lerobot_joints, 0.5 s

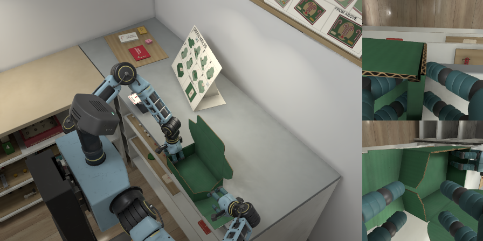R joints 22 77 -33 109 -54 65 102, 410 -219 132, 1 79 -61, -1 61 79, 35, tips 18 -26 131, 19 25 131, -19 25 131, -19 -26 131. L joints 119 16 -147 108 -66 37 155, 424 110 27, 0 -5 -100, -1 100 -5, 6, tips 18 9 128, 19 -13 129, -19 -15 129, -19 6 129. Torso joints 679. Base. Camera -97 -772 1394, 37 57 -73, 83 -56 -2
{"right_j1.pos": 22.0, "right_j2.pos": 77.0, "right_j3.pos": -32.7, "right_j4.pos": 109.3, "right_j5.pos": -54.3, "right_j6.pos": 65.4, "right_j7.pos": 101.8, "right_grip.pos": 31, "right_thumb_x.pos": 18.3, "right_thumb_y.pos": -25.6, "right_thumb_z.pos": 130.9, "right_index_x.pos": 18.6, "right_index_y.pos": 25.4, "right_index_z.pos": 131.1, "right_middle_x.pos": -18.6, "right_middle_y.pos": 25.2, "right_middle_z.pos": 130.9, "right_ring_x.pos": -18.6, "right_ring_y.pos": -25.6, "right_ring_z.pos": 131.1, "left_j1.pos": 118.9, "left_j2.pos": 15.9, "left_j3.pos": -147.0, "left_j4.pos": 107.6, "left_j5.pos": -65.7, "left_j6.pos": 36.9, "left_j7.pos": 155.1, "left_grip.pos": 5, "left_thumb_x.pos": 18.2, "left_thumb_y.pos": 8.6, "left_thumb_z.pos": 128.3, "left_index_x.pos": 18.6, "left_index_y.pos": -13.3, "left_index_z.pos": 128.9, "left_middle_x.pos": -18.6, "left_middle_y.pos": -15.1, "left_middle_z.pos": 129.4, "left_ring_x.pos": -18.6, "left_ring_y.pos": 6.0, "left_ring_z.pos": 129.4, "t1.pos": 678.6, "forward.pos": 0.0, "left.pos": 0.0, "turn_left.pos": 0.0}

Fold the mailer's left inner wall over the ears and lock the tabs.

{"right_j1.pos": 22.0, "right_j2.pos": 76.9, "right_j3.pos": -32.8, "right_j4.pos": 109.2, "right_j5.pos": -54.4, "right_j6.pos": 65.5, "right_j7.pos": 101.8, "right_grip.pos": 31, "right_thumb_x.pos": 18.3, "right_thumb_y.pos": -25.6, "right_thumb_z.pos": 130.9, "right_index_x.pos": 18.6, "right_index_y.pos": 25.4, "right_index_z.pos": 131.2, "right_middle_x.pos": -18.6, "right_middle_y.pos": 25.5, "right_middle_z.pos": 131.0, "right_ring_x.pos": -18.6, "right_ring_y.pos": -25.8, "right_ring_z.pos": 131.1, "left_j1.pos": 118.1, "left_j2.pos": 17.1, "left_j3.pos": -146.1, "left_j4.pos": 107.4, "left_j5.pos": -67.0, "left_j6.pos": 37.9, "left_j7.pos": 155.5, "left_grip.pos": 8, "left_thumb_x.pos": 18.1, "left_thumb_y.pos": 10.7, "left_thumb_z.pos": 128.4, "left_index_x.pos": 18.6, "left_index_y.pos": -15.4, "left_index_z.pos": 128.9, "left_middle_x.pos": -18.6, "left_middle_y.pos": -17.3, "left_middle_z.pos": 129.2, "left_ring_x.pos": -18.6, "left_ring_y.pos": 8.0, "left_ring_z.pos": 129.4, "t1.pos": 679.4, "forward.pos": -0.1, "left.pos": -0.1, "turn_left.pos": 0.0}
